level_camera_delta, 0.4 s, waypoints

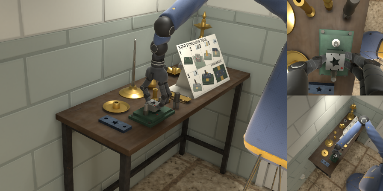R 90 666 1424, 0 100 1, 79 1 -61, 50, tips 0 -36 176, 15 36 178, -15 36 178. Base. Camera 741, 2 41 91, 100 -6 0

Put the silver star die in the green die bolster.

R500507500499500501485t500527491i500478494m500478494 B500500500
